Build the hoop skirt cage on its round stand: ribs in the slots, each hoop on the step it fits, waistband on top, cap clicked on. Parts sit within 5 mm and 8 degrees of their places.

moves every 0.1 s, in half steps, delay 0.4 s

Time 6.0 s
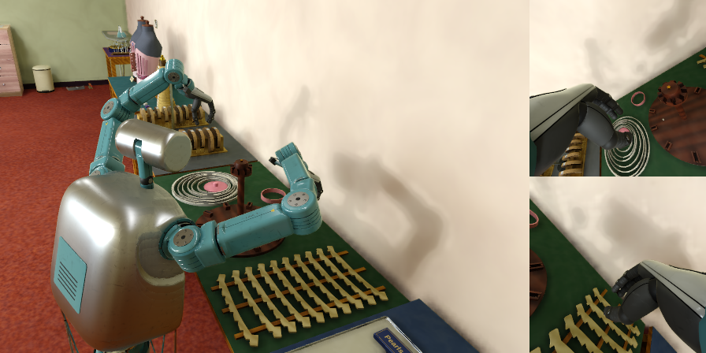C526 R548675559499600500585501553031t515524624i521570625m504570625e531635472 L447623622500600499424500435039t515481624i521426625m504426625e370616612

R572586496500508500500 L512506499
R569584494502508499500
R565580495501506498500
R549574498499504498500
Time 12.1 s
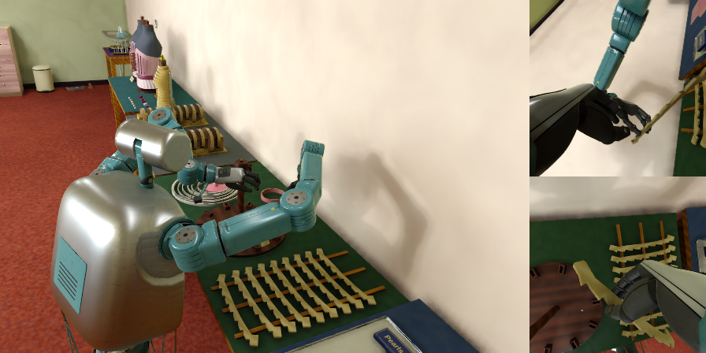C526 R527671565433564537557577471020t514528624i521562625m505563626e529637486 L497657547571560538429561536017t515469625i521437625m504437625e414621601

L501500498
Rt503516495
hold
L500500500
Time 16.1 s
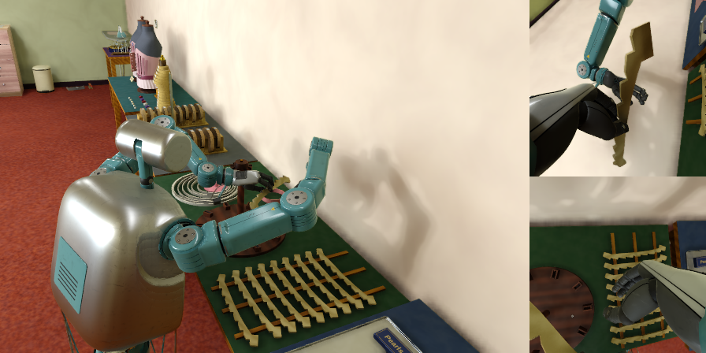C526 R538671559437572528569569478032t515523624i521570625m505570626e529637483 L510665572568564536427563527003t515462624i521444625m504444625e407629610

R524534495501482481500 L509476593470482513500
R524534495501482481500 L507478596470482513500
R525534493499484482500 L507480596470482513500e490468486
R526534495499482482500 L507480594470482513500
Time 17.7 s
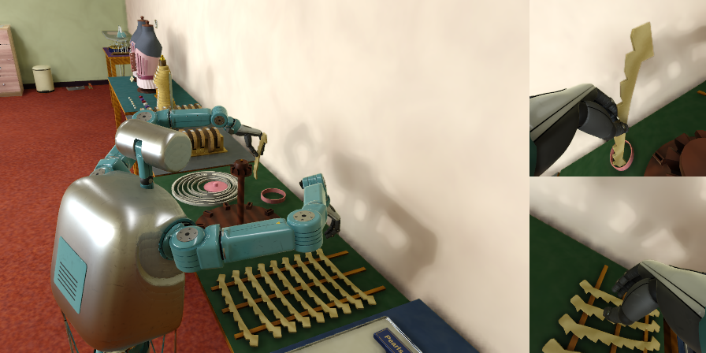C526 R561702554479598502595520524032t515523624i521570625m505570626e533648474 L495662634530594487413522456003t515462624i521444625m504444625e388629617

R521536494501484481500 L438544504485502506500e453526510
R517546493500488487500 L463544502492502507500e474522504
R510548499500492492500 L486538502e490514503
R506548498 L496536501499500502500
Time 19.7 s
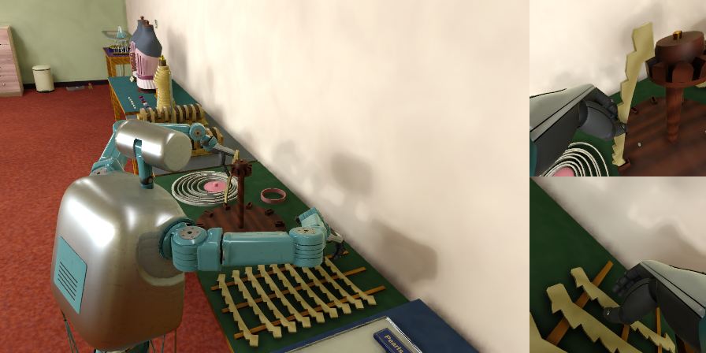C526 R569727551500600500591500542032t515523624i521570625m505570626e534658471 L471684634520593469410505458003t515462624i521444625m504444625e369640622

R500512500t500504500i500496500m499494500 L500514500
R500506500t500504500 L500516500
R500502500t500504500i500496500m500494499 L500516500
Rt500504500i500496500m500494499 L500516500t501496499i500503499m500501500
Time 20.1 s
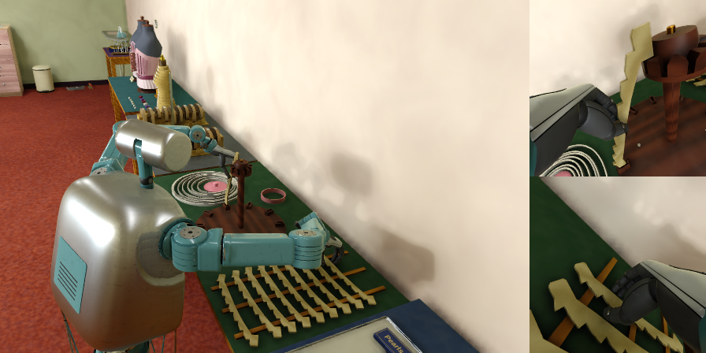C526 R569732552500600500591500542031t515523624i521570625m504570626e534660472 L471686634521593470409507459003t515462624i521444625m504444625e369641622

Rt500499500i500496500m500499500 L500512500
Ri500496500 L500506500
Rt500502499i501500500m501499499
Rt501510498i500498499m501497499 L500500500
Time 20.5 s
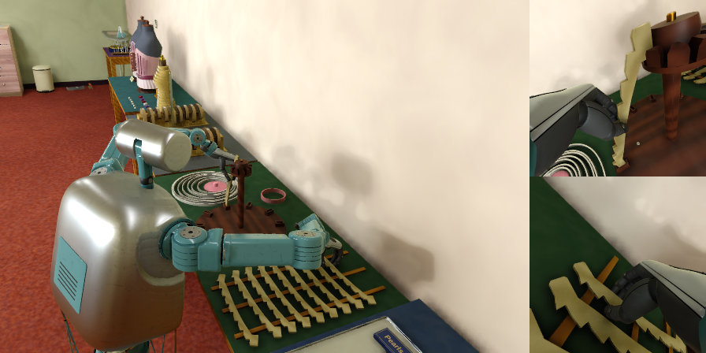C526 R569732552500600500591500542023t515527625i521565625m504564625e534661472 L471689634521593469409507459003t515462624i521444625m504444625e369643622

Rt501516496i500494498m500495498
Rt501519495i499490497m500493498
Lt500497500i500502500
R500496500 Lt500499500i500501500m500501500
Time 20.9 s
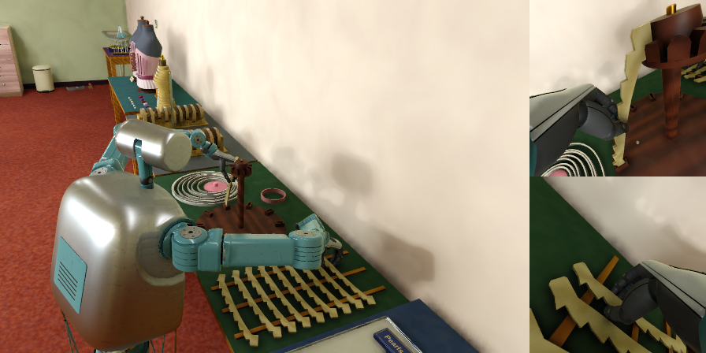C526 R569732551500600500591500542022t515527624i521563625m504563625e534661472 L471690634521593469409507459003t516462624i521444625m504444626e369643622

R500488500m500493497 L500498500t500501500i500499500m500499500
R500474500 Lm500498500
R500460500 L498496501t500502500i500498500m500497500
R498452501499500498500 L499492502t500503500i500497500m500497500
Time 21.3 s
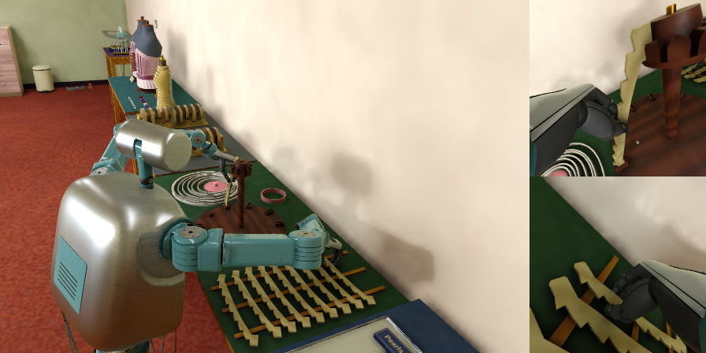C526 R569732551500600500591500542019t515529624i521563625m504563626e534661472 L471690634521593469409507459003t516462625i522444626m504444626e369643622

R496448501495498497500 L497486505t500506500i500494500m500494500
R488452501488492493500 L495470510i500496500
R480456504481488487500 L492454515m500497500e497484497
R474462504476484482500 L492442517502502499500e501476496
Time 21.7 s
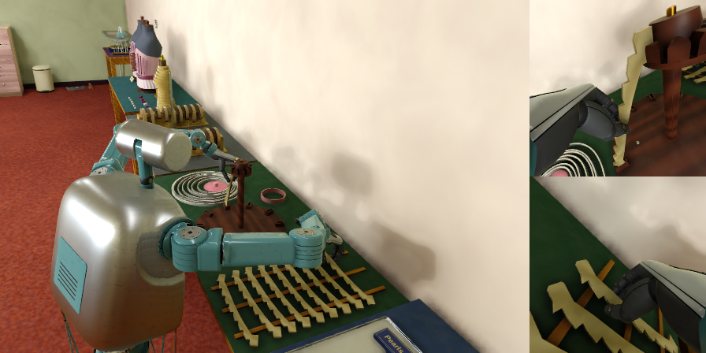C526 R569725552501600500591500542019t515529624i521563625m504563626e534657471 L471689634521593469409507459008t515465625i522442626m504441626e369643622

R470464503473482481500 L497438511504504499500
R470466503472482481500e492466529 L506436500505506496500
R470466503473482479500 L513436488508510493500
R470466503473482479500 L517434480510514493500
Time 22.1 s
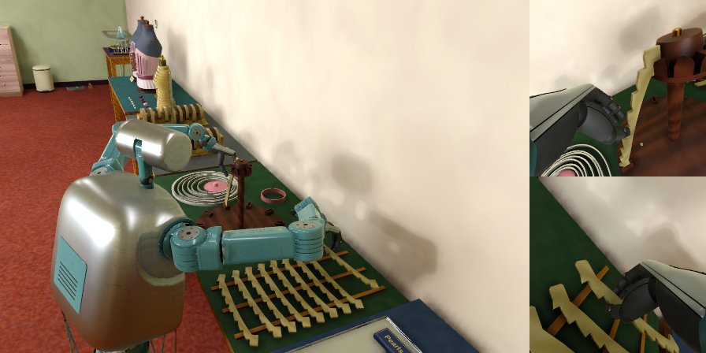C526 R566715552510599488587497550019t515529624i521563625m504563626e534652473 L470681636521593470409507460017t515469625i522438626m504437626e368640622

R470468503472482481500 L520436477513516494500
R470466505472482481500 L522436477512516492500
R468466503471482479500 L523440472510514493500
R467466501471482479500 L525450465510512493500e521474492
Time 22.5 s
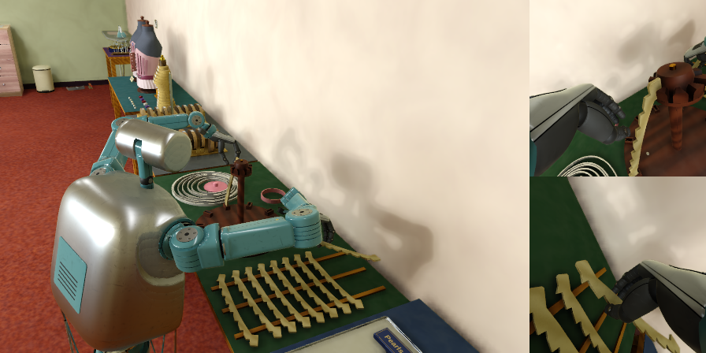C526 R560708551527592471579496562019t515529624i521563625m504563626e532645479 L472667635522594474407513467017t515469625i522438626m504437626e370636621

R469468501473482481500 L529460456509510495500
R471468500473482481500 L530468447507508496500
R471468502471484479500 L533474442507508496500
R470468503471484479500 L532478440507508496500
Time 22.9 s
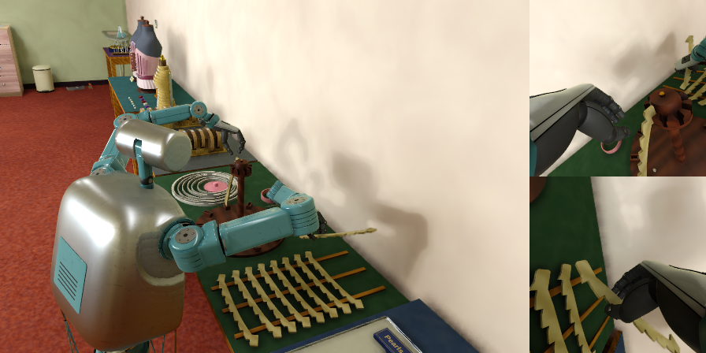C526 R554700551545579458569499572019t515529624i521563625m504563626e529639485 L477654629525595479404520478017t515469625i522438626m504437626e374631619

R469468501473482481500 L532480440507506496500e523474487
R468468499473482481500 L534478440507506496500e525472484
R470470498471482479500 L534478440507506496500e527474484
R471470500471482479500 L534478440505508496500e530476483
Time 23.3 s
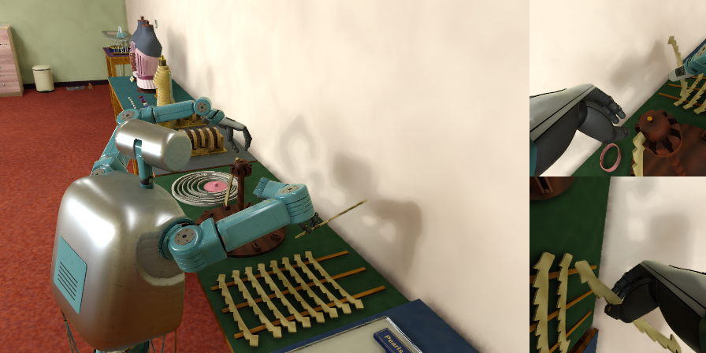C526 R548692551562561451559505580019t515529624i521563625m504563626e526634491 L484648617526595483404524486017t515469625i522438626m504437626e379627617

R471470500473482481500 L532480440505508496500
R470468498473484481500 L532478440507506496500
R470468498471484479500 L532478440507506496500
R470468498471482479500 L534478440507506496500
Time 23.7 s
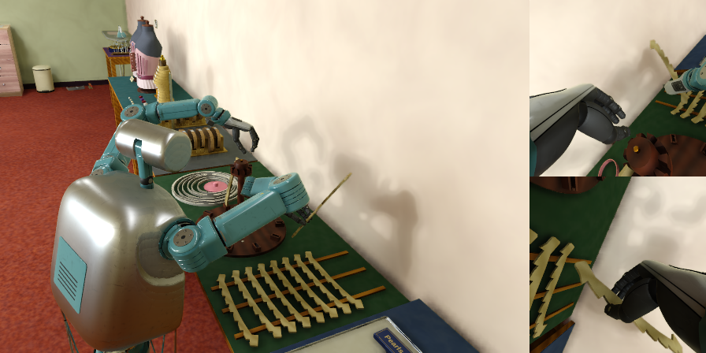C526 R542685551577540450549514586019t515529624i521563625m504563625e521629496 L492644605528595487404527491017t515469625i522438626m504437626e385621614

R470470498473482481500t500516496m501492497 L534478440507506496500e537472470
R472470496473482481500e467464514 L532478440507508496500e535474469
R472468496473482479500e464462513 L532478440505508496500
R472468498473484479500 L532478440505506496500
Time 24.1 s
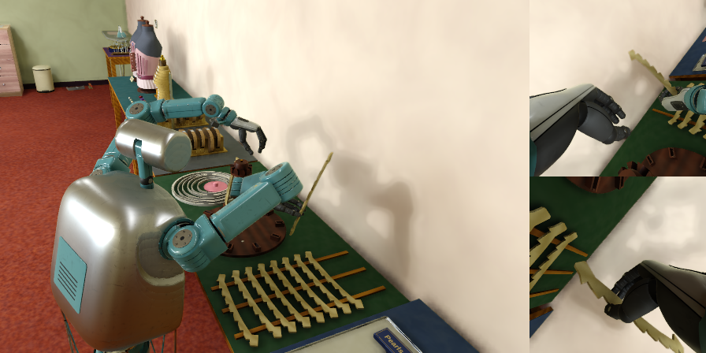C526 R536677551587518455541525588019t515529624i521563625m504563625e516623500 L499639592530595490405530497017t515469625i522438626m504437626e392616609

R472470498473484481500 L534480440507506496500
R474470495472482481500 L534480440507506496500
R474468495472482481500 L532478440507506496500
R474470497476484482500 L529480443507506496500
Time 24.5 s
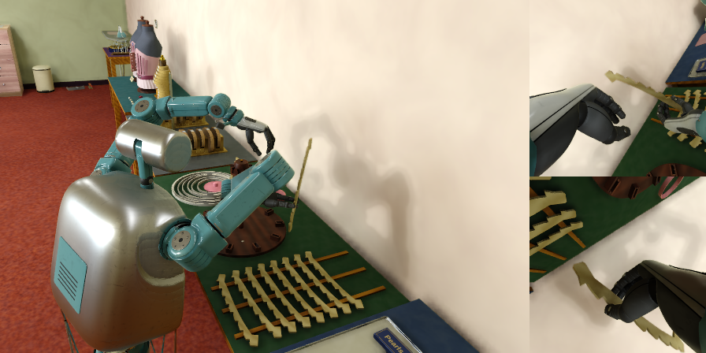C526 R530670551594496465534537587020t515528624i521562625m504563625e509616502 L506634579532595493405532504017t515469625i522438626m504437626e400611603

R478474496478486483500 L527482450505506496500e529486464
R487482498484490488500 L520488467504504499500
R493490498492496494500 L509494483502502499500
L503498495
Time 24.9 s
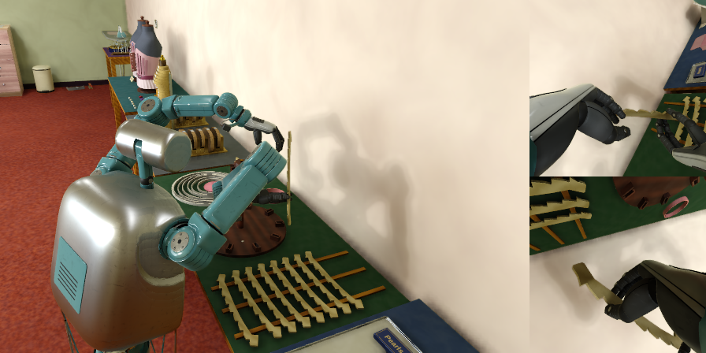C526 R525662550595477481529550582020t515528624i521562625m504563625e504610502 L513630567534594497406534510017t515469625i522438626m504437626e408608595

R498500501500500500500
Rt502517495
R500500500 L500500500
hold
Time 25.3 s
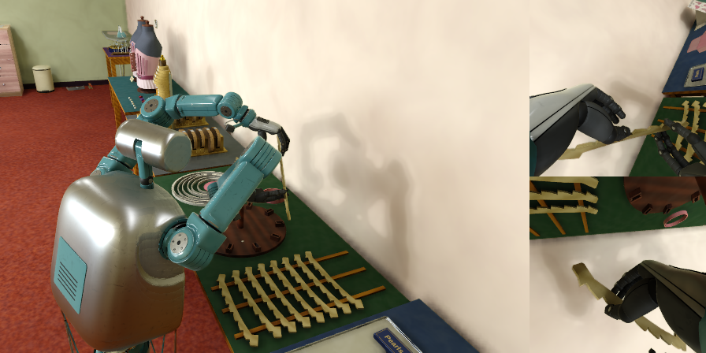C526 R523659550595470487528554579020t515528624i521562625m504563625e501607501 L516628562534594498407534512017t515469625i522438626m504437626e411607591

L501504502
L502510501498502499500
L506522505496504499500
L508534506494504500500
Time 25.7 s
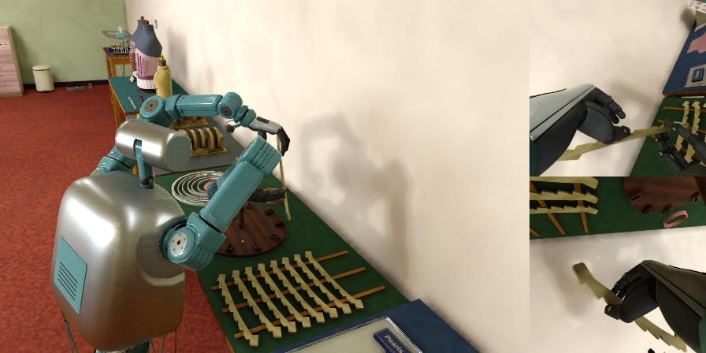C526 R522659550595470487528554579019t515528624i521562625m504563625e501607502 L516628562534594498407534512017t515469625i522438626m504437626e411607591

L510542505
L511542501496502499500
L512538499
L510532499t500495500i500504500m500504500
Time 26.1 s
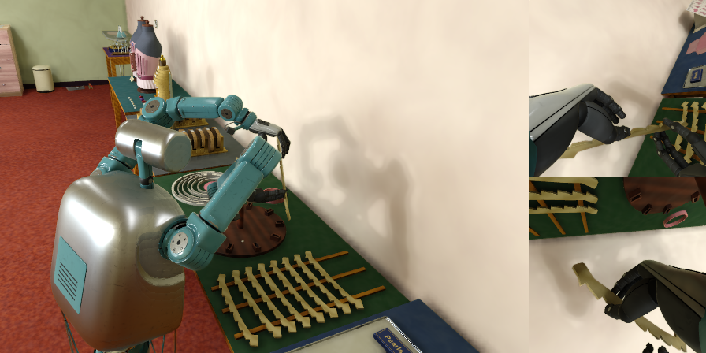C526 R522660550595470487528554579019t515528624i521562625m504563625e501607502 L517632563535594494407535513017t515469625i522438626m504437626e411610594

L506522498t500493500i500506500m500506500e503500497
L504512499m500506500
Lt500494500i499506500m500506500
Lt500494500i499506500m500506500
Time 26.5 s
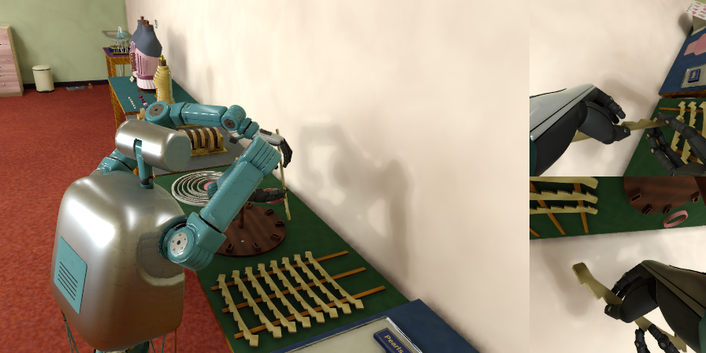C526 R523660550595470487528554579019t515528624i521562625m504563625e501607502 L519641563535593492408536513016t515469625i522438626m504438626e413613596

Lt500499499i500502499m500506499
Lt500496498i500503498m500501498
Lm500500499
hold
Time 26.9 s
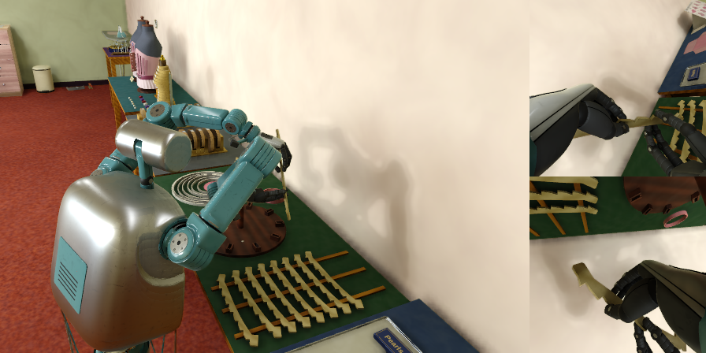C526 R523660550595470487528554579019t515528624i521562625m504563625e502607501 L520642563535593492408536513003t515463625i521444626m504444626e413613595

Rt502513497i500493498m500494498 Li500502500
Rt501504499i500498499m500498499
R498500501t500499500i500501500m500501500
Rt500499500i500501500m500501500
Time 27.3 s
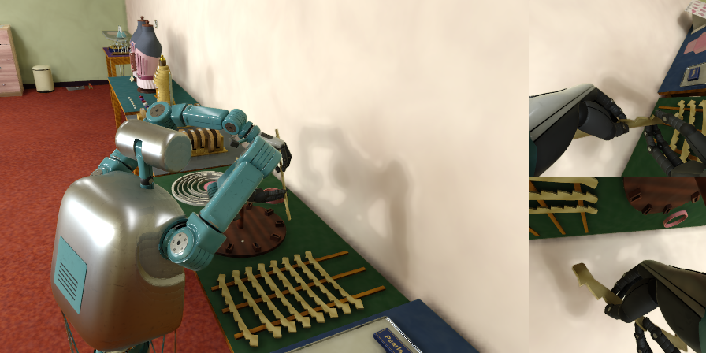C526 R523659550595470487528554579019t515528624i521562625m504563625e502607501 L520642563535593492408536513003t515463625i521445625m504445626e413613595

R496502501t500498500i500502500m500502500
R492502500t500498500i500502500m500502500
R488504501t500495500i500506500m500507500
R472510504t500492500i500510500m500510500
R460516506t500500499i500503500m500502500 L500498500
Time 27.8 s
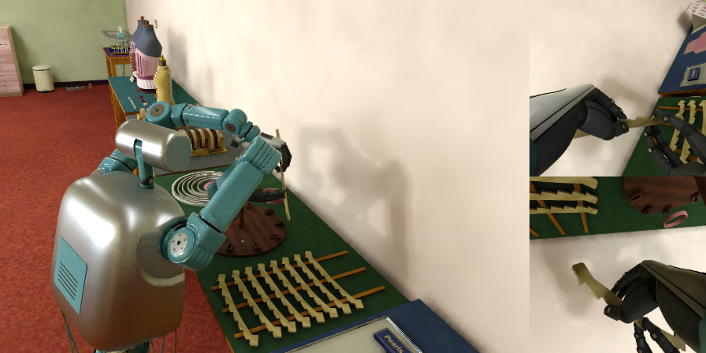C526 R522660550595470487528554579023t515526625i521564625m504565626e501607502 L520642563535593492408536513003t515463625i521445626m504444626e413613595

R464520506507504504500t500501500i500501500m500499500 L496492501
R481522506514508511500t500503500e485512525 L491482505497504497500
R501524504519514515500e490506515 L480460510491510492500
R517526501524516518500e507510504 L470436517485514490500
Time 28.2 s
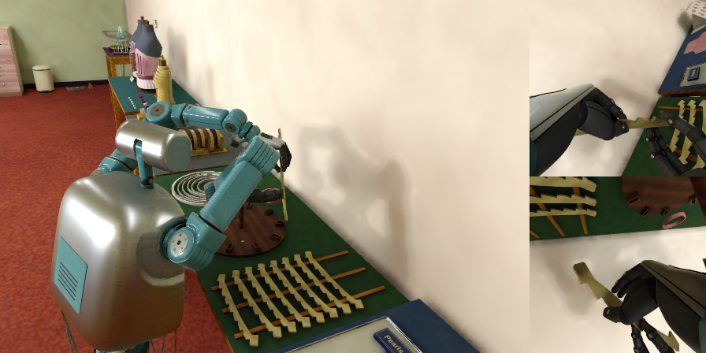C526 R518661551595470487528554579037t515520625i521571625m504573626e499609506 L520642563535593492408536513003t515463625i521445626m504444626e413613595

R525526501527518519500 L462420520480516489500
R529526500529518521500 L460412520480518487500
R527526500529518521500 L459410523480520487500
R527526498527518521500 L457408523479520485500
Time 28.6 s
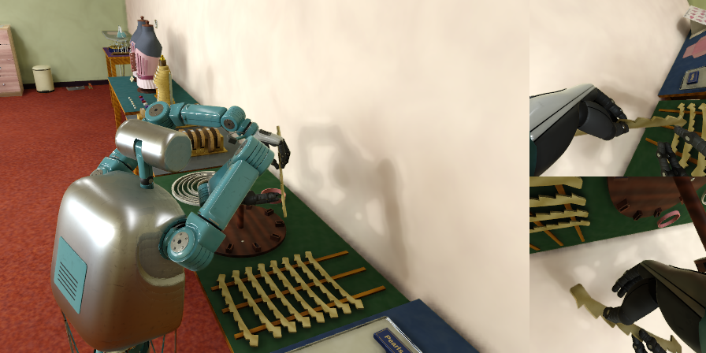C526 R515666551595480477530547583032t515523624i521570625m504570626e497611510 L517636564538591487410540516003t515463625i521445626m504444626e409614600

R529526498527518521500 L459410523479518485500e490514515
R529524498528518519500 L458410521480518487500e492504507
R529526498528518519500 L458412521480520487500e499504502
R529526500527516521500 L459422523481520487500
